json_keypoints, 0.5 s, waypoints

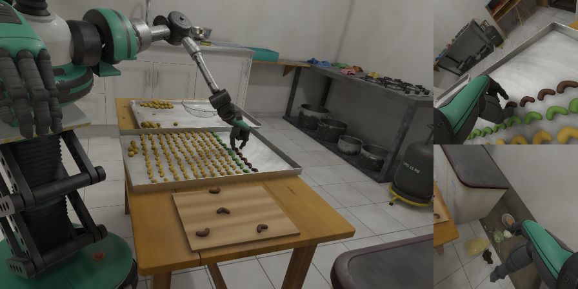R 488 -167 337, 0 0 -100, 100 0 0, 96, tips 15 -12 123, 21 106 124, 4 106 125, -13 107 122, -28 104 102. L 354 587 20, -1 1 -100, -34 -94 -1, 10, tips 15 -29 125, 15 -64 125, 7 -45 69, -10 -42 61, -22 -40 55. Base. Camera 903 -307 490, -54 74 -41, 76 63 13
{"right": {"points": [487.6, -167.4, 457.1, 429.9, -167.4, 337.0, 545.9, -167.4, 337.3], "thumb": [14.9, -12.0, 123.1], "index": [21.1, 105.6, 124.2], "middle": [3.9, 106.3, 125.3], "ring": [-12.6, 106.7, 121.6], "little": [-28.1, 104.4, 102.2]}, "left": {"points": [355.1, 585.8, 139.6, 349.2, 573.0, 19.5, 359.5, 601.0, 19.7], "thumb": [14.6, -29.2, 124.5], "index": [15.1, -63.6, 125.3], "middle": [6.8, -44.6, 69.5], "ring": [-10.3, -41.7, 61.0], "little": [-22.0, -40.4, 55.3]}, "base": [0.0, 0.0, 0.000]}

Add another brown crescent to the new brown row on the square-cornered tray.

{"right": {"points": [488.0, -167.4, 457.1, 429.9, -167.4, 337.1, 545.9, -167.4, 337.0]}, "left": {"points": [374.3, 550.6, 182.6, 366.6, 537.9, 62.5, 381.0, 566.0, 62.8], "thumb": [15.0, -28.2, 124.5], "index": [15.2, -65.3, 125.3], "middle": [6.6, -44.6, 72.9], "ring": [-10.2, -41.6, 64.3], "little": [-22.0, -40.4, 57.0]}, "base": [0.0, 0.1, 0.001]}
